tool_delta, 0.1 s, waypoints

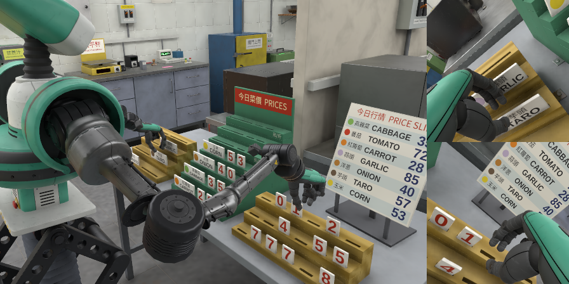R 229 498 850, 9 99 7, 77 -11 63, 19, tips 15 30 125, 24 64 125, 6 64 125, -10 40 66, -22 39 59. L -250 543 1410, 15 98 13, -77 20 -61, 19, tips 15 -30 124, 24 -64 125, 6 -64 126, -10 -40 66, -21 -39 60. Base. Camera 662, -1 35 94, 100 3 0

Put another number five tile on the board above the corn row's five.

R435485515499500500501t500500500i500499500m500500500r500500499l500500499 L500500500499500500501t500501501m500500500r500500500l501501499 B500501500
